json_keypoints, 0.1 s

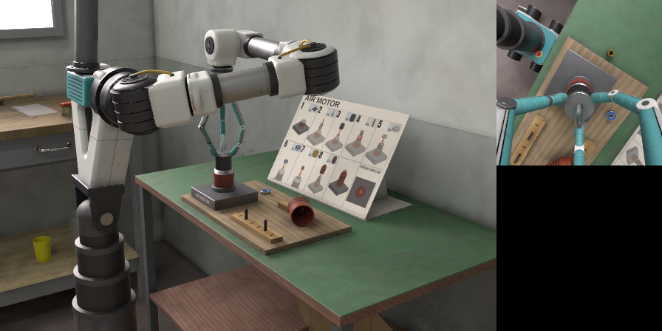R 369 -6 975, 0 0 -100, 100 1 0, 40, tips 0 -26 198, 22 13 198, -23 13 198. Camera -433 -1378 1424, 52 80 -30, 84 -54 0
{"arm": {"points": [368.7, -6.3, 1095.4, 338.8, -6.6, 975.5, 398.3, -6.1, 975.4], "thumb": [0.0, -26.2, 197.9], "index": [22.4, 13.3, 198.3], "middle": [-22.6, 13.3, 198.5]}}

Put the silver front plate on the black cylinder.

{"arm": {"points": [369.1, -6.0, 1095.2, 346.9, -6.3, 975.2, 391.4, -5.9, 975.2], "thumb": [0.0, -19.6, 196.8], "index": [12.5, 7.8, 195.8], "middle": [-12.6, 7.9, 196.0]}}
